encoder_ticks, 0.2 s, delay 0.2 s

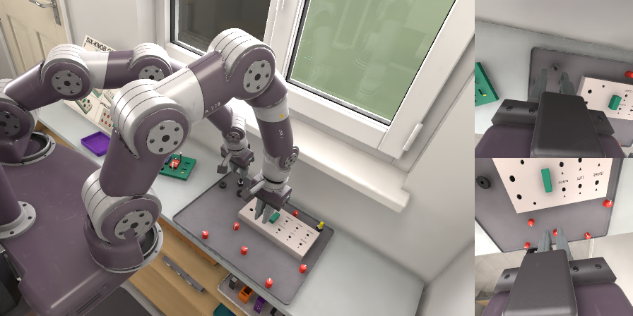R joints 18 21 33 99 0 26 -18, 403 -301 860, 0 0 -100, 0 -100 0, 14. L joints -37 57 17 61 -23 31 55, 541 -121 818, 33 0 -94, -1 -100 -1, 28. Torso joints 675. Base. Camera -137 -519 1507, 66 41 -63, 60 -79 13
2252,2284,2427,3177,2049,2348,1845,14,1624,2692,2241,2748,1790,2405,2674,28,675,0,0,2048

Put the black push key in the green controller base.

2252,2285,2427,3177,2050,2349,1843,14,1623,2708,2238,2733,1786,2400,2671,28,675,0,0,2048
